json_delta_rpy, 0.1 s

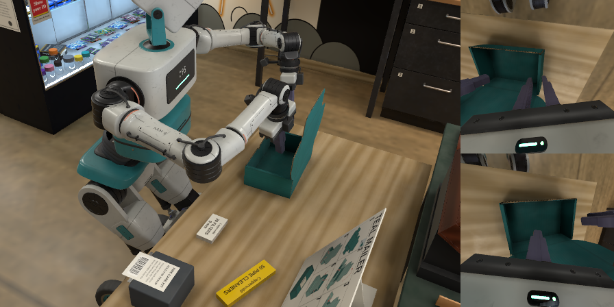R 461 31 123, 7 34 -94, 29 89 34, 0. L 453 202 129, 17 -21 -96, -10 97 -23, 26. Base. Camera 647 -1098 939, -24 77 -60, 95 32 4

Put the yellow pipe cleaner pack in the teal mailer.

{"right": {"position": {"x": -3.0, "y": -26.1, "z": 1.6}, "rotation": {"roll": -0.9, "pitch": 2.1, "yaw": -5.7}, "grip": 0.31}, "left": {"position": {"x": 6.4, "y": 1.5, "z": 12.9}, "rotation": {"roll": -5.6, "pitch": 5.6, "yaw": 3.7}, "grip": 0.28}}
